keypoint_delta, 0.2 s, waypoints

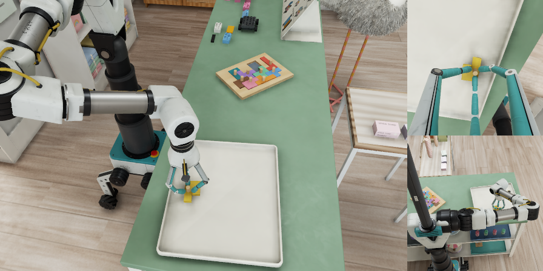R -74 808 509, 0 100 0, -92 0 40, 19, tips 0 -16 199, 14 8 199, -14 8 199. Base. Camera 1660, -3 75 66, 100 3 0

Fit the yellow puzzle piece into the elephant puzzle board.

R500502500496500503506500498t500503500i497498500m503499501 B500500500
